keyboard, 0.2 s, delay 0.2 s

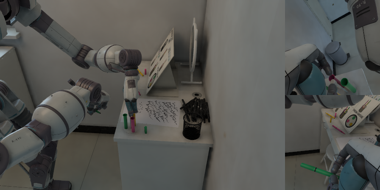R -242 766 967, -32 94 12, 61 11 78, 0, tips 24 45 133, 28 69 135, 9 56 80. L -73 752 947, -1 100 1, -16 -1 99, 12, tips 24 -35 134, 26 -81 135, 9 -55 92. Base. Camera 864, -1 57 82, 100 2 0

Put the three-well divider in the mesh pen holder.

L> f1 x1
